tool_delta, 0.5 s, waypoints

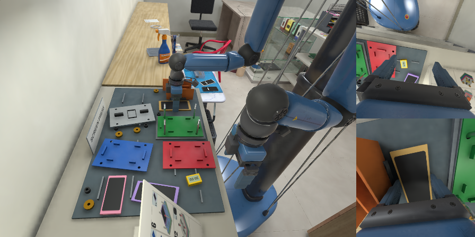R 20 571 726, 0 100 0, 10 0 -100, 75. L 185 431 283, 0 100 0, 6 0 -100, 94. Base. Camera 593, 4 68 74, 100 -6 0

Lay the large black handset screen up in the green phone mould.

R500504430500500499494 L500500500 B500499500
